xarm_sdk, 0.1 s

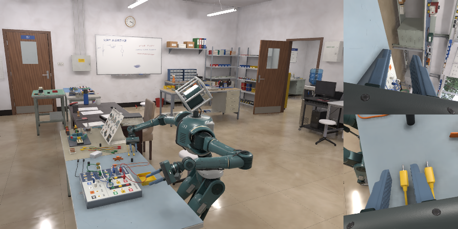R 442 -390 40, -8 76 -64, 99 11 1, 30. L 398 502 233, 93 1 -36, 35 -25 90, 30. Base. Camera 518 1664 846, -18 -96 -23, -98 18 2
right.set_servo_cartesian([441.8, -390.1, 39.7, 179.3, -50.3, 96.8])
right.set_gripper_position(230)
left.set_servo_cartesian([397.6, 502.2, 233.3, 111.5, -13.9, 85.0])
left.set_gripper_position(230)
base.move(0.0, 0.0, 0.0)

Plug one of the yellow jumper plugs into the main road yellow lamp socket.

right.set_servo_cartesian([441.8, -390.1, 38.7, 179.3, -50.3, 96.3])
left.set_servo_cartesian([397.7, 502.2, 233.3, 111.5, -13.9, 85.0])
base.move(-0.1, 0.2, 0.0)
